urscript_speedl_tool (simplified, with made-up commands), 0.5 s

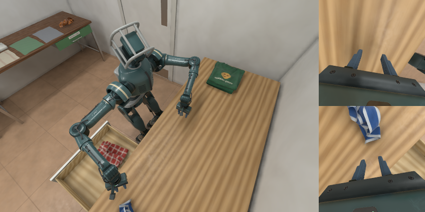R -261 970 91, 4 97 -24, -94 -4 -33, 37. L 157 1027 628, 1 100 0, -84 1 55, 55. Base. Camera 1902, -3 82 57, 100 4 0

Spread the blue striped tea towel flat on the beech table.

right: speedl(in_tool([0.053, -0.033, 0.118, 0.05, -0.12, 0.07]), a=5)
right: rq_move(191)
left: speedl(in_tool([0.000, 0.000, 0.000, 0.00, 0.00, 0.00]), a=5)
left: rq_move(128)
set_base([0.000, 0.000, 0.000])
